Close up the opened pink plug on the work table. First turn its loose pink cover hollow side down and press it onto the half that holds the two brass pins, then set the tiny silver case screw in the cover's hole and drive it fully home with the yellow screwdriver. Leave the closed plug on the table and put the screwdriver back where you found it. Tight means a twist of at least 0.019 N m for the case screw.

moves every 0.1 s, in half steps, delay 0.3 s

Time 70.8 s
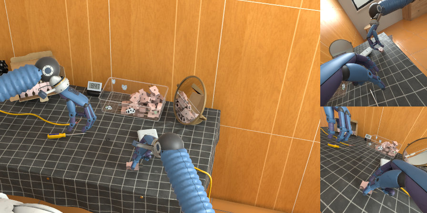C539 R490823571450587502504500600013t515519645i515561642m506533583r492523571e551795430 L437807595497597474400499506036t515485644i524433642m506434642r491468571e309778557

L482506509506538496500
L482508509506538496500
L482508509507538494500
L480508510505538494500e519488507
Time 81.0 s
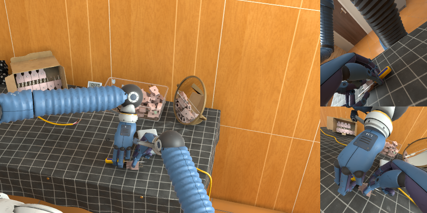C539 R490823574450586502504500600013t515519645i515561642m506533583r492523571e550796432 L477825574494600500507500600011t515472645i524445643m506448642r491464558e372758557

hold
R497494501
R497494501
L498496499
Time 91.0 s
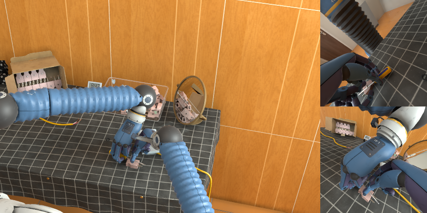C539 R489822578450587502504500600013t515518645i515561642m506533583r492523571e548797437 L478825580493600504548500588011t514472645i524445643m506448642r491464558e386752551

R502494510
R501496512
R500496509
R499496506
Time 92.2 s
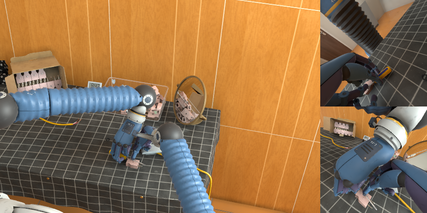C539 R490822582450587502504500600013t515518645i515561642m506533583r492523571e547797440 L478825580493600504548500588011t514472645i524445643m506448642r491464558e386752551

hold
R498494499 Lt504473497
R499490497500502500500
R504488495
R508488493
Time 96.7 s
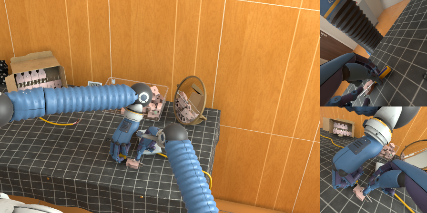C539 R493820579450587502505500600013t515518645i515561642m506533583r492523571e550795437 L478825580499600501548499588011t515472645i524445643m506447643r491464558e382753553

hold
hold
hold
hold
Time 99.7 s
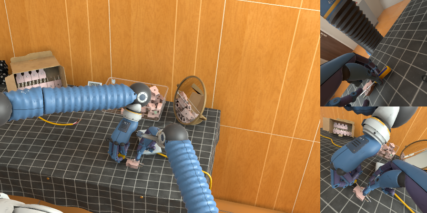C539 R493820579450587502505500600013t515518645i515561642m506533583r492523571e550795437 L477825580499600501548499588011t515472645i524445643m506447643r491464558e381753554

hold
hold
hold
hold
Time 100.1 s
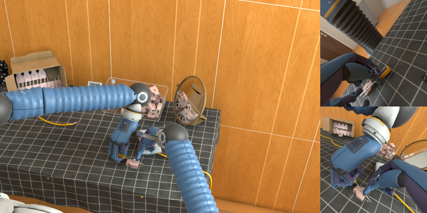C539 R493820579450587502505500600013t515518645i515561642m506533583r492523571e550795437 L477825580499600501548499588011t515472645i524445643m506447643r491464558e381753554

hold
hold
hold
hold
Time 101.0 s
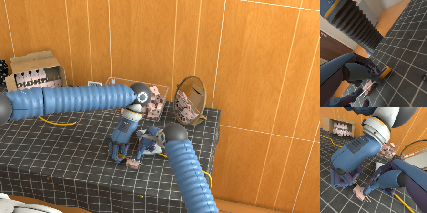C539 R493820579450587502505500600013t515518645i515561642m506533583r492523571e550795437 L477825580499600501548499588011t515472645i524445643m506447643r491464558e381753554

hold
hold
hold
hold
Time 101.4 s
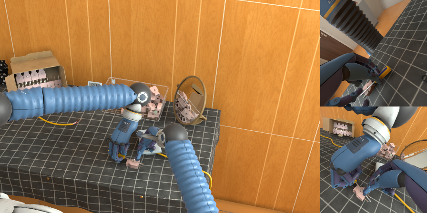C539 R493820579450587502505500600013t515518645i515561642m506533583r492523571e550795437 L477825580499600501548499588011t515472645i524445643m506447643r491464558e381753554

hold
hold
hold
hold
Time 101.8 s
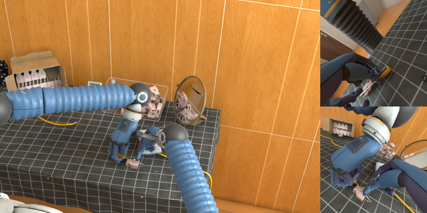C539 R493820579450587502505500600013t515518645i515561642m506533583r492523571e550795437 L477825580499600501548499588011t515472645i524445643m506447643r491464558e381753554

hold
hold
hold
hold
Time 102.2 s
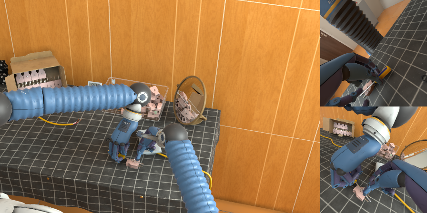C539 R493820579450587502505500600013t515518645i515561642m506533583r492523571e550795437 L477825580499600501548499588011t515472645i524445643m506447643r491464558e381753554

hold
hold
hold
Rt496494499
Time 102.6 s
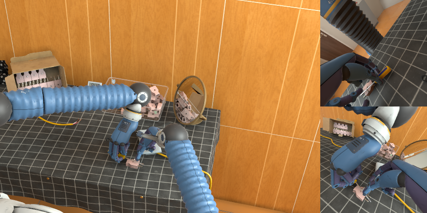C539 R493820579450587502505500600013t515518645i515561642m506533583r492523571e550795437 L477825580499600501548499588011t515472645i524445643m506447643r491464558e381753554

Rt497499501
hold
hold
Rt497499501
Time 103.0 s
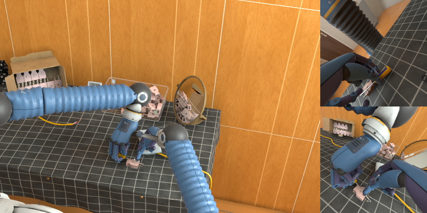C539 R493820579450587502505500600014t515518645i515561642m506533583r492523571e550795437 L477825580499600501548499588011t515472645i524445643m506447643r491464558e381753554

Rt497499501
Rt497499501
Rt496499500
Rt496499500
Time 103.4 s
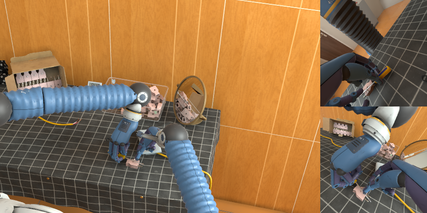C539 R493820579450587502505500600009t515523646i515561642m506532583r492523571e550795437 L477825580499600501548499588011t515472645i524445643m506447643r491464558e381753554

Rt496499500 Li496517492m500510495
hold
Rt497499500
Rt497499500
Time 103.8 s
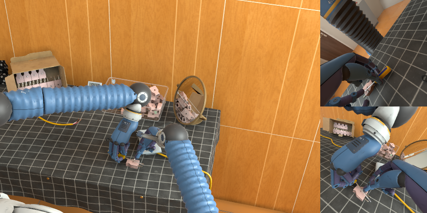C539 R493820579450587502505500600005t516527647i515561642m506532583r492523571e550795437 L477825580499600501548499588011t515472645i524445643m506447643r491464558e381753554

hold
R498500495t497499500
R493506488501498498500t497499500
R490510484
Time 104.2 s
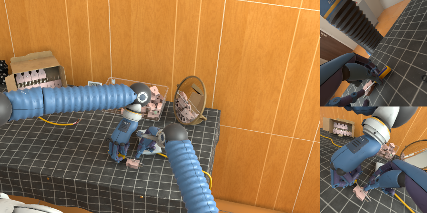C539 R493820579450587502505500600002t516530647i515561642m506532583r492523571e550795437 L477825580499600501548499588011t515472645i524445643m506448643r491464558e381753554

R492510485t497499500
R494506489
R493504490t497499500
R493504490t497499500
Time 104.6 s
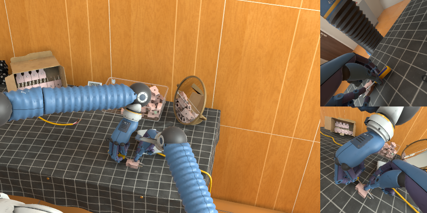C539 R492822576450587502504500600001t517531647i515561642m506533583r492523571e550795435 L477825580499600501548499588011t515472645i524445643m506448643r491464558e381753554

hold
Rt497499500
Rt497499500
Rt496499500
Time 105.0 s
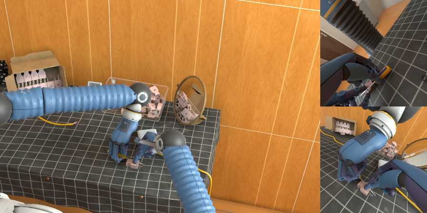C539 R492823575451587502504500600000t517534647i515561642m506533583r492523571e550795433 L477825580499600501548499588011t515472645i524445643m506448643r491464558e381753554

hold
Rt496499500
R498502499500500500500t497499500
hold
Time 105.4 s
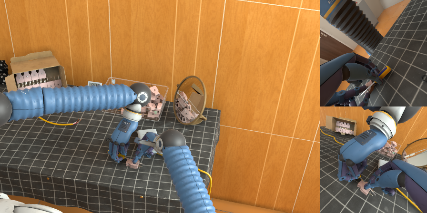C539 R492823575450587502504500600000t517534647i515561642m506533583r492523571e550795433 L477825580499600501548499588011t515472645i524445643m506448643r491464558e381753554

hold
hold
R497500501
hold
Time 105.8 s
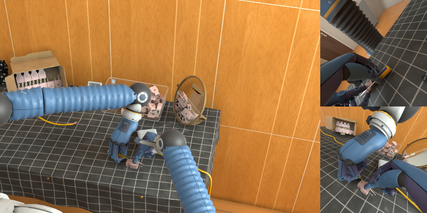C539 R492823575450587502504500600000t518534647i515561642m506533583r492523571e550795433 L477825580499600501548499588011t515472645i524445643m506448643r491464558e381753554

R497498501
hold
R499496502
hold
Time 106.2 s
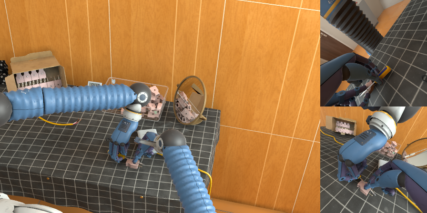C539 R492823575450587502504500600000t517533647i515561642m506533583r492523571e550796433 L477825580499600501548499588011t515472645i524445643m506448643r491464558e381753554

R498496499
hold
hold
hold
hold
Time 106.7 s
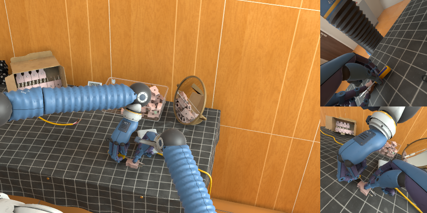C539 R492823575450587502504500600000t517534647i515561642m506533583r492523571e550796433 L477825580499600501548499588011t515472645i524445643m506448643r491464558e381753554

R498494499
R498492499
R499490497
R499488497
R499488497t497499500
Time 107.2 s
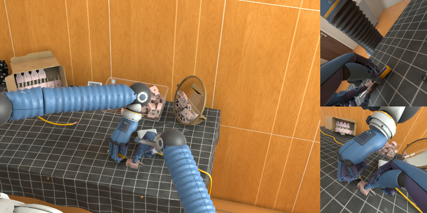C539 R492823575450587502504500600000t517534647i515561642m506533583r492523571e550795433 L477825580499600501548499588011t515472645i524445643m506448643r491464558e381753554

R499490497
hold
Rt497499500
hold
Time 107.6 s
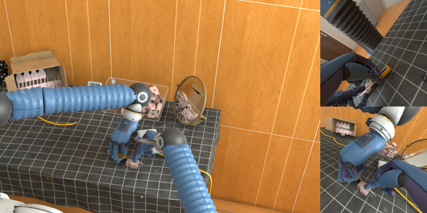C539 R492821575450587502504500600000t517534647i515561642m506533583r492523571e550795433 L477825580499600501548499588011t515472645i524445643m506448643r491464558e381753554

hold
R500492500t497499500
R501486498
R503484499
R501484498t497499500
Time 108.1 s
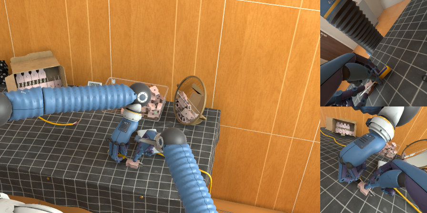C539 R492821575450587502504500600000t517535647i515561642m506533583r492523571e551795433 L477825580499600501548499588011t515472645i524445643m506448643r491464558e381753554

R501488498
Lt502473497i497516493
Rt497499500
hold
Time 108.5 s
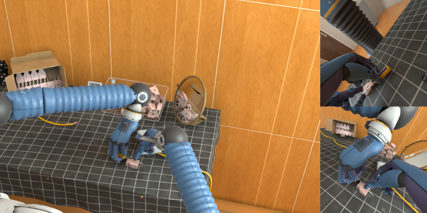C539 R493818575450587502504500600000t517535647i515561642m506533583r492523571e551794433 L477825580499600501548499588011t515472645i524445643m506448643r491464558e381753554

hold
Rt497499500
Rt497502499
Rt496490500
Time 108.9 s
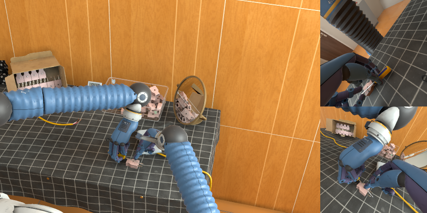C539 R493818575450587502504500600000t517535647i515561642m506533583r492523571e551794433 L477825580499600501548499588010t514472645i524445643m506448643r491464558e381753554

Rt496490500
Rt496490500
Rt496490500
Rt496490499
Rt496490499
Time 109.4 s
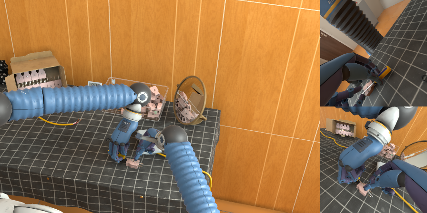C539 R493818575450587502504500600002t516530647i515561642m506533582r492523571e551794433 L477825580499600501548499588010t514472645i524445643m506448643r491464558e381753554

Rt496490499
Rt496491499
Rt496491499 Lt504473497m499511494
Rt496491498
Rt496491499
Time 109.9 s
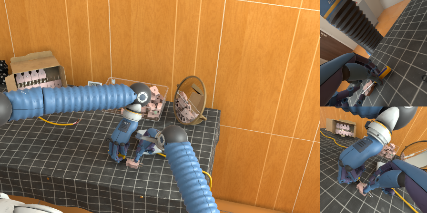C539 R493818575450587502504500600009t515522646i515561642m506532582r492523571e551794433 L477825580499600501548499588010t514472645i524445643m506448643r491464558e381753554

Rt496492499
Rt496494499
Rt496493499
hold
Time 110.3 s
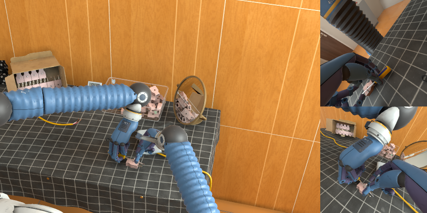C539 R493818575450587502504500600015t515516645i515561642m506532582r492523571e551794433 L477825580499600501548499588010t514472645i524445643m505448642r491464558e381753554

Rt496494499
hold
hold
hold
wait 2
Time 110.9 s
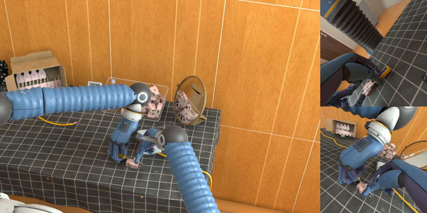C539 R493818575450587502504500600018t515514644i515561642m506532582r492523571e551794433 L477825580499600501548499588010t514472645i524445643m505448642r491464558e381753554

hold
hold
Lm500510495
hold
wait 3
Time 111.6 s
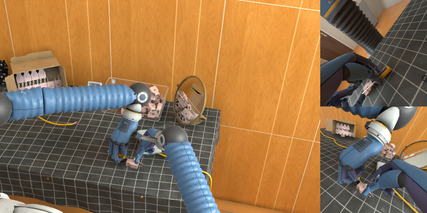C539 R493818575450587502504500600018t515514644i515561642m506532582r492523571e551794433 L477825580499600501548499588010t514472645i524445643m506448642r491464558e381753554

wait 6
Rt502494500
Rt504498501
Rt503498501
Rt501499501
Rt499499501m500500499
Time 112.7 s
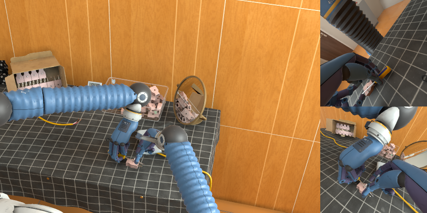C539 R493818575450587502504500600019t515513644i515561642m506532582r492523571e551794433 L477825580499600501548499588010t514472645i524445643m506448642r491464558e381753554

hold
Rt499499501
hold
hold
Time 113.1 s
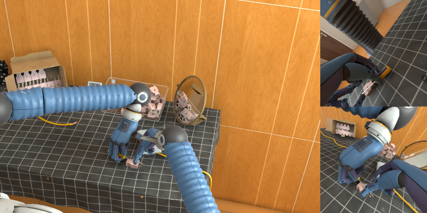C539 R493818575450587502504500600022t518510646i515561642m507534581r492523571e551794433 L477825580499600501548499588010t514472645i524445643m506448642r491464558e381753554

Rt500499500
hold
Rt500499500
R496496498
R494502499t500499500
R493508501
R491512500t500499500
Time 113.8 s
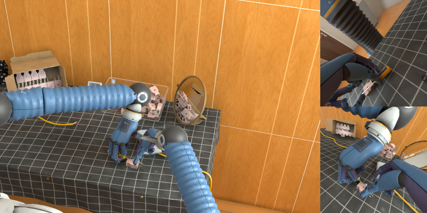C539 R493818575450587502504500600023t518509647i515561642m507534580r492523571e551794433 L477825580499600501548499588010t514472645i524445643m506448642r491464558e381753554

R491510500
Rt500499500
R498500499t500499500
hold
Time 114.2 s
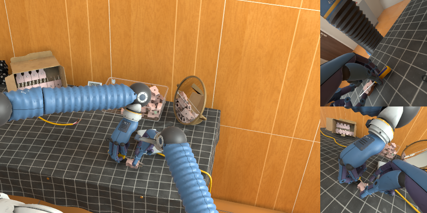C539 R492820575450587502504500600024t518508647i515561642m507534580r492523571e550795434 L477825580499600501548499588010t514472645i524445643m506448642r491464558e381753554

Rt500499500
hold
Rt500499500
hold
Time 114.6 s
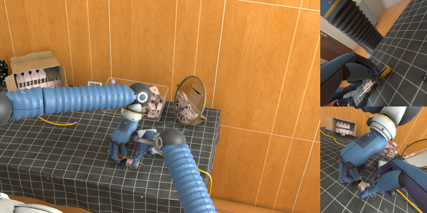C539 R491822575450587502504500600026t518507647i515561642m507534580r492523571e550795434 L477825580499600501548499588010t514472645i524445643m506448642r491464558e381753554

Rt500499500
hold
Rt500499500
R498498499
R498502499t500499500
R496506498499500502500
R497506496t500499500
R499504497
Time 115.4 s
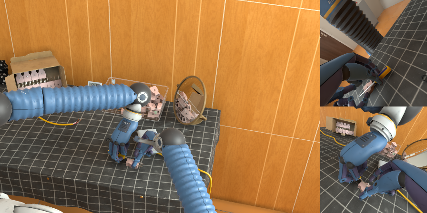C539 R491822575450587502504500600027t517505647i515561642m507534580r492523571e550795434 L477825580499600501548499588010t514472645i524445643m506448642r491464558e381753554

Rt500499500
hold
Rt500499500
hold
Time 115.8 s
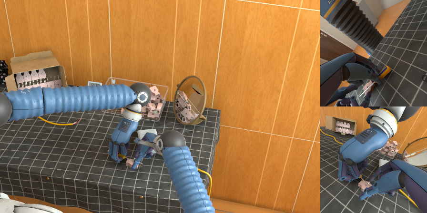C539 R491824575450586502504500600028t517504647i515561642m507534580r492523571e550796433 L477825580499600501548499588010t514472645i524445643m506448642r491464558e381753554

Rt500499500
hold
Rt500499500
hold
Rt500499500
hold
Rt500499500
R496496498
Rt500499500
R497496496
R497496496t500499500 L497496496
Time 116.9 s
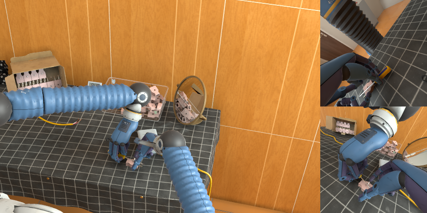C539 R491824575450586502504500600031t517501647i515561642m507534580r492523571e550796433 L477825580499600501548499588010t514472645i524445643m506448642r491464558e381753554

R497496496
R497496496t500499500 L498496495
L498496495
R497494496t500499500 L496496494
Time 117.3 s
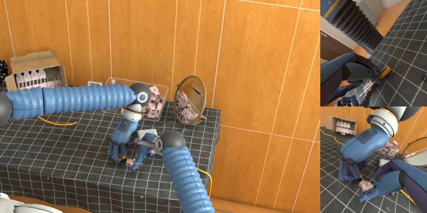C539 R491824574450586502504500600032t517501647i515561642m507534580r492523571e550796433 L477825580499600501548499588010t514472645i524445643m506448642r491464558e381753554

L496496494
Rt500499500 L497496492
L498494490
Rt500499500 L498496490
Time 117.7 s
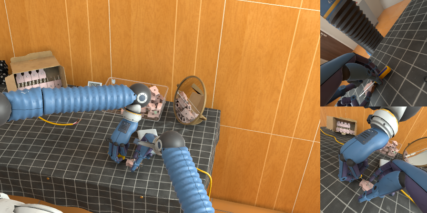C539 R491824574450586502504500600033t517500647i515561642m507534580r492523571e550796432 L477825579499600501548499588010t514472645i524445643m506448642r491464558e380753554

L497496492
Rt500499500 Le511496494
hold
Rt500499500
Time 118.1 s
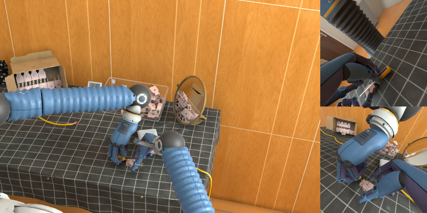C539 R491823574450586502504500600034t517499646i515561642m507534580r492523571e550796432 L477825578499600501548499588010t514472645i524445643m506448642r491464558e379754555

hold
Rt500499500
hold
Rt500499500
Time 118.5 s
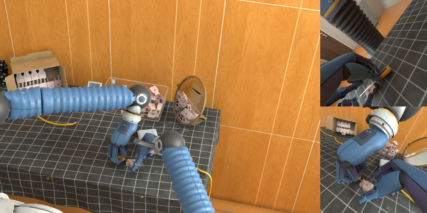C539 R491824574450586502504500600035t516498646i515561642m507534580r492523571e550796432 L476825577499600501548499588010t514472645i524445643m506448642r491464558e379753555

hold
Rt500499500
R498494499
R500490500503496499500t500499500
R501488498503488499500
R500486496500480500500t500499500
R498488495500474500500
R499492493500470500500t500499500
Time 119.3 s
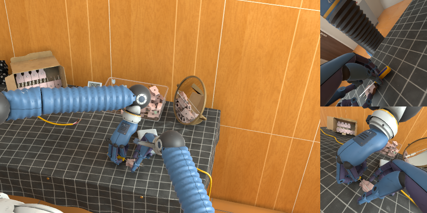C539 R491823574450586502503500600037t516496646i515561642m507534580r492523571e550796432 L476825577499600501548499588010t514472645i524445643m506448642r491464558e379753555

R499496493500476500500
R498496495500488500500t500499500
hold
Rt500499500
